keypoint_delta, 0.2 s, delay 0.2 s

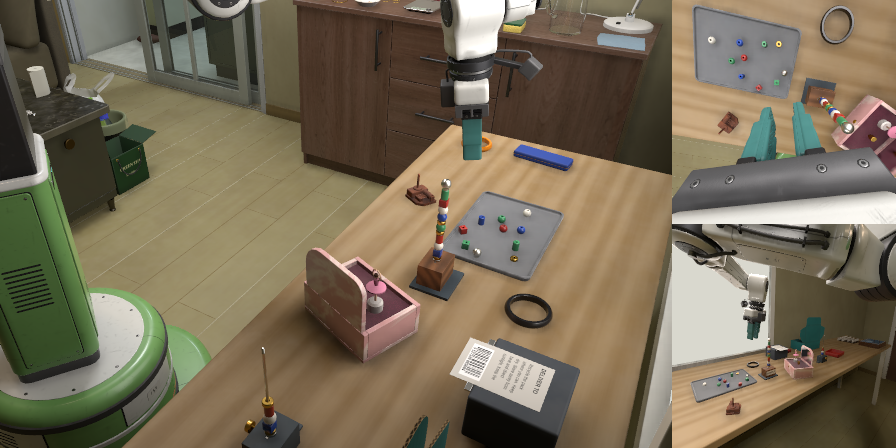R 223 432 859, 14 99 -2, -17 0 -99, 24. Base. Camera 1413, 0 56 83, 100 0 0

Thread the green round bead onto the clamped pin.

R557561568481501505488502504
